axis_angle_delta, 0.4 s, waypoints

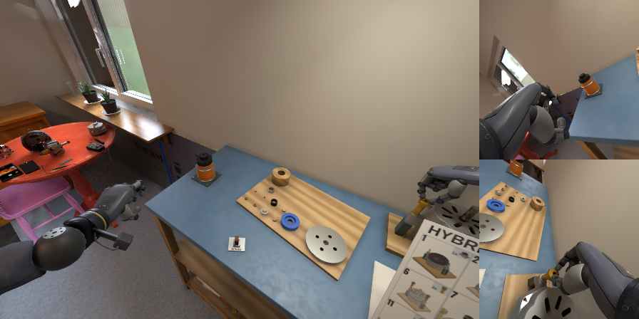R 453 -595 194, 0 0 -100, 94 34 0, 2, tips 15 35 123, 16 59 124, 6 44 70, -10 41 62, -22 39 56. L 539 243 177, 56 -12 -82, -80 18 -57, 16, tips 17 -25 106, 17 -68 108, 6 -44 74, -10 -40 66, -22 -39 60. Base. Camera 136 -8 618, 79 -8 -60, -10 -99 0

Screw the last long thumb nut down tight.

right position: -0.1 -0.1 -1.6; rotation: -0.01 0.13 -0.99 2.3; gripper: 0.0; thumb: 0.1 1.3 -0.4; index: 0.2 -1.2 -0.4; middle: 0.0 0.1 -0.3; ring: 0.0 0.1 -0.3; little: 0.1 0.1 -0.2
left position: 0.0 0.0 0.0; gripper: 1.6; thumb: 0.0 0.0 0.1; middle: 0.0 0.0 -0.1; ring: 0.0 0.0 0.0; little: 0.0 0.0 0.0
base: 0.0 0.0 0.0
